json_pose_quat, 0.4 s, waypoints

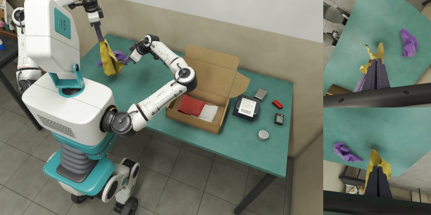R 479 17 190, 1 69 -73, -99 -7 -8, 2. L 458 132 325, 8 0 -100, 76 65 6, 2. Base. Camera -360 -579 1018, 58 25 -77, 40 -91 1
{"right": {"position": [0.479, 0.017, 0.190], "rotation": [0.277, -0.689, 0.623, 0.246], "gripper": 0.002}, "left": {"position": [0.458, 0.132, 0.325], "rotation": [0.034, 0.420, 0.907, 0.016], "gripper": 0.002}, "base": [0.000, 0.000, 0.000]}

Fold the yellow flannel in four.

{"right": {"position": [0.492, 0.002, 0.204], "rotation": [0.255, -0.701, 0.635, 0.202], "gripper": 0.000}, "left": {"position": [0.473, 0.132, 0.319], "rotation": [0.048, 0.550, 0.834, 0.028], "gripper": 0.000}}
